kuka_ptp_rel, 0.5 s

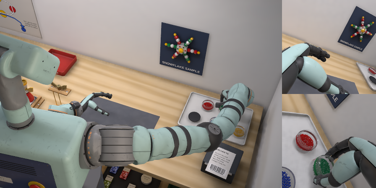R joints 41 60 -31 44 110 -57 -27, 562 -541 49, 0 0 -100, 97 26 0, 43, tips 13 9 105, 18 65 105, 4 65 106. L joints 19 19 -52 115 -1 -46 126, 401 -88 124, 17 -92 -34, -98 -18 0, 79, tips 13 7 104, 18 -85 105, 3 -86 105. Torso joints 280. Base. Camera -420 -426 1154, 65 16 -74, 23 -97 -1

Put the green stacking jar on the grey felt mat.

R: PTP_REL {A1 -8.57, A2 13.08, A3 -4.53, A4 37.01, A5 -6.19, A6 5.74, A7 20.43}
R: GRIP(26.6)
R: SET_thumb({thumb_x 3.5, thumb_y 25.5, thumb_z -10.2})
R: SET_index({index_x 0.2, index_y -16.8, index_z -5.2})
R: SET_middle({middle_x 0.2, middle_y -8.5, middle_z -2.7})
L: PTP_REL {A1 -4.76, A2 -3.05, A3 -0.08, A4 -14.28, A5 -15.20, A6 16.55, A7 2.02}
L: GRIP(59.0)
L: SET_thumb({thumb_x 0.2, thumb_y -14.3, thumb_z 1.5})
L: SET_index({index_x -0.1, index_y 9.9, index_z 1.5})
L: SET_middle({middle_x 0.0, middle_y 7.8, middle_z -0.1})
